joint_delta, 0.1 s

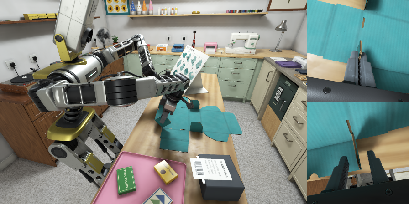R joints 102 15 -111 72 -56 87 -123, 450 -57 66, -34 4 -94, -11 -99 0, 34. L joints 112 43 -124 123 -124 58 -94, 476 153 61, 57 -6 -82, -10 -99 0, 2. Torso joints 376. Base. Camera 465 -660 514, -9 86 -51, 100 9 -2

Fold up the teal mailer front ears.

R518501508496511520502500 L464443561322783542262498 B500500500
